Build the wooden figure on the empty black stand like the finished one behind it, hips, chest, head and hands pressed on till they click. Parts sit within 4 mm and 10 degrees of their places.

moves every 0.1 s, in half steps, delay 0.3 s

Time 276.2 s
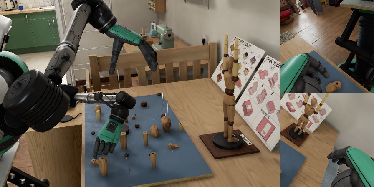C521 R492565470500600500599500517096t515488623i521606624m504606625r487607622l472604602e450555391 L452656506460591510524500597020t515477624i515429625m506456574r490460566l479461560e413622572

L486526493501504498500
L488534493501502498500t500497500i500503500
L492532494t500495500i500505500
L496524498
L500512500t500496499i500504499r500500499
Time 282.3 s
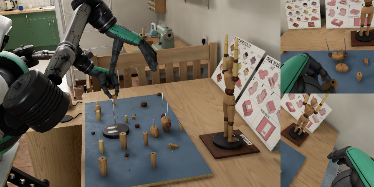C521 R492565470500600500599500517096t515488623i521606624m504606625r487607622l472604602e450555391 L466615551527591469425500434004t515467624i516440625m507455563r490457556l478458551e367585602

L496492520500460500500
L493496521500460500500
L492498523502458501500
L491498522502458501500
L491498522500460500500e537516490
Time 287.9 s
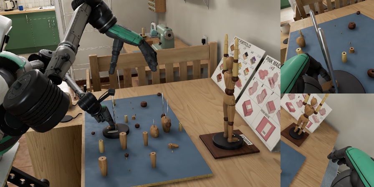C521 R492565470500600500599500517096t515488623i521606624m504606625r487607622l472604602e450555391 L460660570541591509519501402008t515469624i516437625m507455563r490457556l478458551e390590598

Lt500501500m500501508r500502507l501502506
L496494498m500500506r500500504
L490486497i499500500m500500505r500500504l500500503
L480474496t500505500i499495500m500500502l500500502
L467460494501498498500m500500502r500500502l500500502
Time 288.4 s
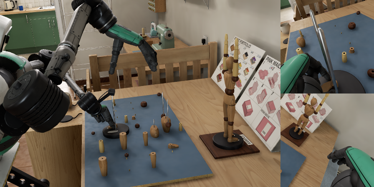C521 R492565470500600500599500517096t515488623i521606624m504606625r487607622l472604602e450555391 L460660570541591509519501402012t515472624i516434625m507457570r490459561l478460555e390590598

L461440493i500496500
L460420495501496498500r500500502
L471404498r500501501
L492394503501498498500
L517390507499498497500r500501501
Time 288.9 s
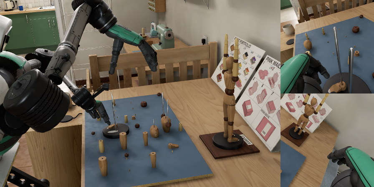C521 R492565470500600500599501517096t515488623i521606624m504606625r487607622l472604602e450555391 L453650569542590509520501402019t515477624i515429625m507457574r490459565l478461559e382587600

L537394508499500497500
L554402508500502496500e531470494
L568408509
L578416507502504496500
L583426501502504496500
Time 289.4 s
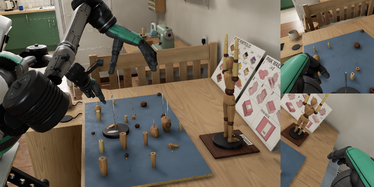C521 R491565470500600500599500517096t515488623i521606624m504606625r487607622l472604602e450555391 L455623570543590510521501402019t515477624i515429625m507457574r490460566l478460559e382581601

L591436494501506494500
L599446489501506494500e571476472
L603458480501506494500e575474465
L604472469501504494500e579476458
L600490456502504492500
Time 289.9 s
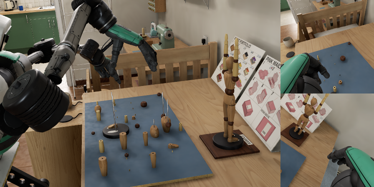C521 R492565470500600500599500517096t515488623i521606624m504606625r487607622l472604602e450555391 L476604570546588509517501401019t515477624i515429625m507457574r490460566l478460559e397575596

L594510446502504492500
L585530437
L575550431501500494500
L561566428501500494500
L547578428501498494500e551526446
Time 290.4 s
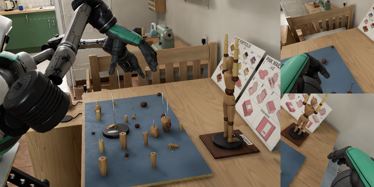C521 R492565470500600500599500517096t515488623i521606624m504606625r487607622l472604602e450555391 L501601560551586508514501401019t515477624i515429625m507457574r490460566l478460559e417572583

L537584429501498494500
L529588432500496496500
L521594434500496496500
L517596439499494497500e532544444
L512600443499494497500e528544442
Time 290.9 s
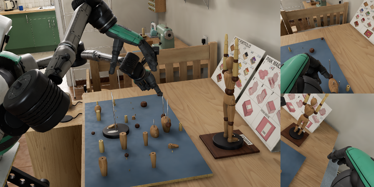C521 R492565470500600500599500517096t515488623i521606624m504606625r487607622l472604602e450555391 L515618543554584510515501401019t515477624i515429625m507457574r490460566l478460559e431579568

L510600447499494497500e525548441
L506598454499494497500e518552444
L506586463499494497500e514546448
L504568475501494498500
L500546482
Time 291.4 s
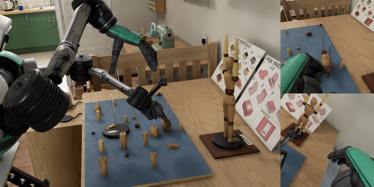C521 R492565470500600500599500517096t515488623i521606624m504606625r487607622l472604602e450555391 L518643528555582512521501402019t515477624i515429625m507457574r490460566l478460559e438591553

L500524491500498500500
L499510497
hold
hold
hold
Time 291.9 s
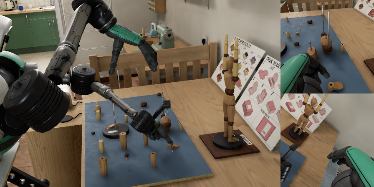C521 R492565470500600500599500517096t515488623i521606624m504606625r487607622l472604602e450555391 L519656523556582515524501403019t515477624i515429625m507457574r490460566l478460559e439597546

L505504507
L510510515
L511524517
L509532516t500498500i500502500
L506532510t500496500i500504500
L503522504498502499500i500504500
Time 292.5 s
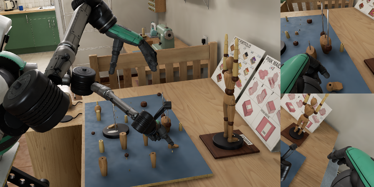C521 R492565470500600500599500517096t515488623i521606624m504606625r487607622l472604602e450555391 L521658525556582514524501403019t515477624i515429625m507457574r490460566l478460559e439598546

L500512500t499500500i500501500
Lt500496499i500505499m500500499r500500499
Lt500499500i500502500m499500500
hold
Lt500495499i500505499m500500499r500500498l500500499
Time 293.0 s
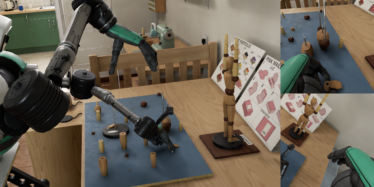C521 R492565470500600500599500517096t515488623i521606624m504606625r487607622l472604602e450555391 L522664526556582513523500403014t515474624i515432625m507457574r490460566l478460559e438601546

Lt500497500i500503500m500500501r500500501l500500501
Li500504500
Lt500499501i500502501
Lt500498501i500504501
Lt500497500i500505500
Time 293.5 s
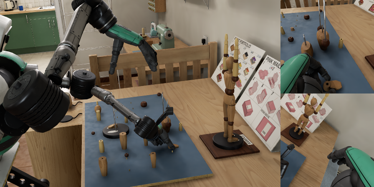C521 R492565470500600500599500517096t515488623i521606624m504606625r487607622l472604602e450555391 L522664526556582513523500403007t515469623i516437625m506457573r491460565l478461559e438601546

Lt500498500
Lt500495499i501506498m500500499r500500499l501500499
Lt501490497i502510496m500500497r500500497l501500498
Lt501486496i502513495l501500497
Lm500500497r500500497
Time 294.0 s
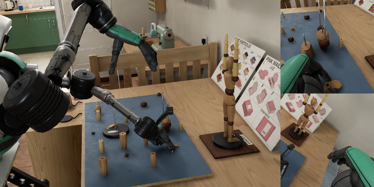C521 R492565470500600500599500517096t515488623i521606624m504606625r487607622l472604602e450555391 L522664526556582513523500403005t515469625i515440626m506457574r490460566l478460560e438601546

Lt501486496m500500497r500500497l500500497
Lm500500497
Lm500500497r500500497l500500498
Lm500500497r500500497l500499498
L500496500
L500488500m500500497r499499497l500499498
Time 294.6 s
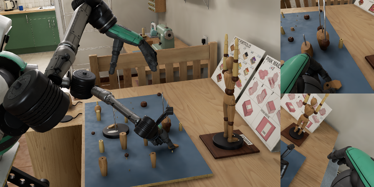C521 R492565470500600500599500517096t515488623i521606624m504606625r487607622l472604602e450555391 L522664526556582513523500403004t515468624i516441625m506456569r491460561l479460555e438601546

L499480502500502500500
L499476502500504500500m500500497l500499498
L497472501500512500500e498478526
L496468503500522500500m500499498r500499499l500499498e494472542
L492462507500532500500e486468561
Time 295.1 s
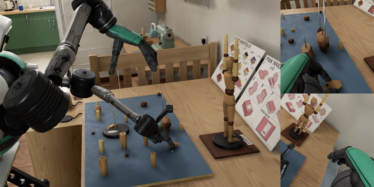C521 R492565470500600500599500517096t515488623i521606624m504606625r487607622l472604602e450555391 L522660526556582513522500402004t515468624i516441625m506456565r490460558l478459553e438600547

L488460510500538500500e476470571
L483458511500540500500r500498499e470468574
L479460514500540500500e463468573
L475466514500542500500e460470572
L474468516500542500500
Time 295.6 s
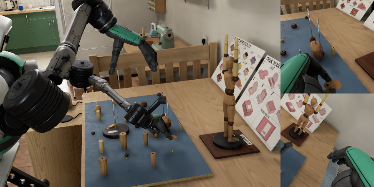C521 R492565470500600500599500517096t515488623i521606624m504606625r487607622l472604602e450555391 L519651527557582497496500400004t515468624i516441625m506455563r490458556l478458551e434592562

L470472518500542500500
L469472520500540500500
L468474522500540500500
L466476522500542500500
L466476522500542500500
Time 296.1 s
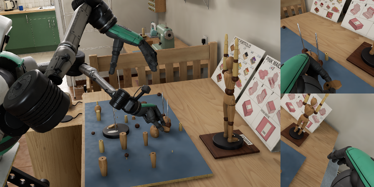C521 R492565470500600500599501517096t515488623i521606624m504606625r487607622l472604602e450555391 L512644531552582478461500408004t515468624i516441625m506455563r490457556l478458551e422586580

L467478523500542500500e427482548
L469476524500542500500
L467478523499542502500
L467480523499540502500
L469480524499540502500
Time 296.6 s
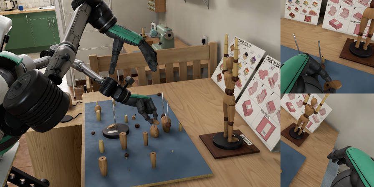C521 R492565470500600500599500517096t515488623i521606624m504606625r487607622l472604602e450555391 L503638536541582460430500428004t515468624i516441625m506455563r490457556l478458551e404582593

L471480525500542500500
L472480524500542500500
L472478524500542500500
L473478522499542502500
L474478520500542500500
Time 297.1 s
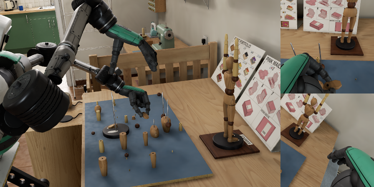C521 R492565470500600500599501517096t515488623i521606624m504606625r487607622l472604602e450555391 L495633541524582448410499457004t515468624i516441625m506455563r490457556l478458551e388580599

L474480520500542500500
L475480521500542500500
L475480518497544501500
L475478518498544499500
L477478517498544499500
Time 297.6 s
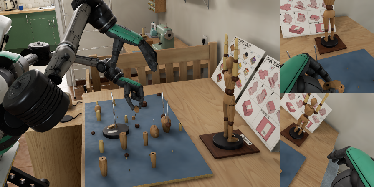C521 R492565470500600500599500517096t515488623i521606624m504606625r487607622l472604602e450555391 L488628547504582443400499491004t515468624i516441625m506455563r490457556l478458551e381580601

L477478517500544500500
L478478516500542500500
L478480516500542500500
L480480517500542500500e528490494
L480480517500542500500
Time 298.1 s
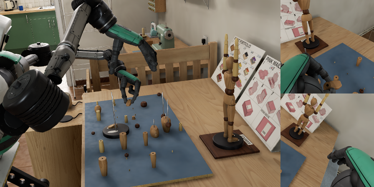C521 R492565470500600500599500517096t515488623i521606624m504606625r487607622l472604602e450555391 L481622551483581444404499528004t515468624i516441625m506455563r490457556l478458551e383581600

L480480517500542500500
L479482514500542500500
L480484512500542500500
L480484512500542500500
L481486510501542503500t502486495i502511496m500500499
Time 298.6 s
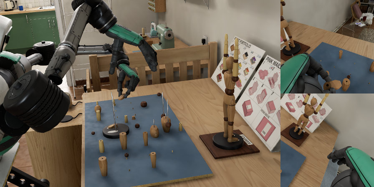C521 R492565470500600500599500517096t515488623i521606624m504606625r487607622l472604602e450555391 L476618556465581454420500560004t515468624i516441625m506455563r490457556l478458551e391579598

L481486510502540501500
L479488509500540500500
L477492508500542500500
L478494507499542502500e534490482
L480498503502540501500
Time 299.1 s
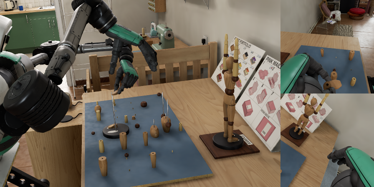C521 R492565470500600500599500517096t515488623i521606624m504606625r487607622l472604602e450555391 L470614559451582469446500584004t516467624i516440625m506455562r490457556l478458551e400579595

L479500500500536500500
L483506498500528500500
L487506500500518500500
L492504498502510501500
hold
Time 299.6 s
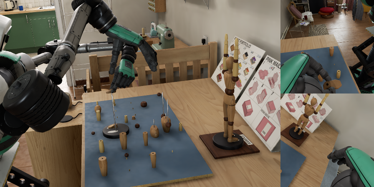C521 R492565470500600500599500517096t515488623i521606624m504606625r487607622l472604602e450555391 L465614561444582486476500597004t516467624i516440625m506455562r490457556l478458551e406578592

hold
hold
L499504502496500495500
L496510503494498490500
L496514503
L497516501
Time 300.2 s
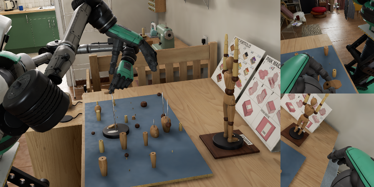C521 R492565470500600500599500517096t515488623i521606624m504606625r487607622l472604602e450555391 L464615561443582489480499598004t516467624i516440625m506455562r490457556l478458551e406578592

L500518500498500499500
L500524500
L500540500
L500560500
L500584500e504522497
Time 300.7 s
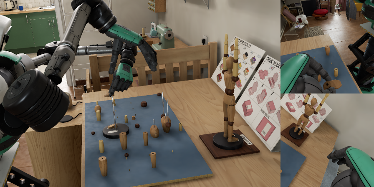C521 R492565470500600500599500517096t515488623i521606624m504606625r487607622l472604602e450555391 L463619561447584486479504598004t516466624i516440625m506455562r490457556l478458551e404580593

L500600500e507526495
L500610500e511532492
L500608500e517536489
L498596499
L498578499501500498500
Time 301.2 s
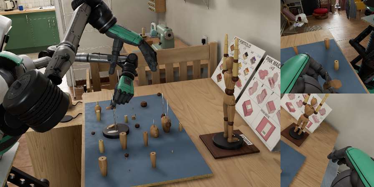C521 R492565470500600500599500517096t515488623i521606624m504606625r487607622l472604602e450555391 L463638561447583486480504598004t516467624i516440625m506455562r490457556l478458551e406586592

L498556499
L500536500
L500516500
L500506500
hold
